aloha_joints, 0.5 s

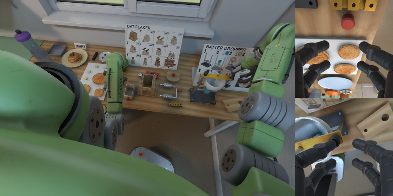R joints 2 42 43 20 135 130 -143, 673 -203 1020, 4 3 -100, 9 -100 -3, 25, tips 18 -19 145, 18 21 147, -18 21 146, -18 -21 147. L joints 28 5 11 97 104 138 111, 390 471 857, -12 35 -93, -94 -34 -1, 46, tips 18 31 146, 18 -31 146, -18 -31 146, -18 31 146. Torso joints 737. Base. Head 27 62. Camera 82 34 1565, 42 21 -88, 46 -89 0
[0.485, 0.080, 0.195, 1.696, 1.820, 2.412, 1.939, 0.36, 0.018, 0.031, 0.146, 0.018, -0.031, 0.146, -0.018, -0.031, 0.146, -0.018, 0.031, 0.146, 0.029, 0.740, 0.749, 0.353, 2.359, 2.267, -2.503, 0.20, 0.018, -0.019, 0.145, 0.018, 0.021, 0.147, -0.018, 0.021, 0.146, -0.018, -0.021, 0.147, 0.737, 0.000, 0.000, 0.000, 0.475, 1.082]

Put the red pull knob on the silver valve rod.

[0.501, 0.077, 0.147, 1.693, 1.901, 2.310, 2.019, 0.36, 0.018, 0.031, 0.146, 0.018, -0.031, 0.146, -0.018, -0.031, 0.146, -0.018, 0.031, 0.146, 0.020, 0.692, 0.878, 0.324, 2.294, 2.358, -2.561, 0.24, 0.020, -0.025, 0.150, 0.018, 0.021, 0.147, -0.018, 0.021, 0.146, -0.018, -0.022, 0.147, 0.736, 0.000, 0.000, -0.001, 0.475, 1.082]
